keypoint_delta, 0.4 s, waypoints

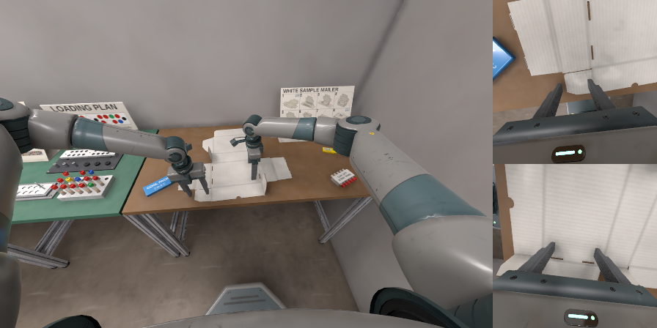R 29 633 546, 0 100 0, -13 0 99, 100. L -211 619 399, 9 100 2, 99 -9 13, 64. Base. Head -4 47. Camera 647, 0 74 68, 100 0 0

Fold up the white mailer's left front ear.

R500521499499500495498500504 L509514503499500500499500500 B500500500
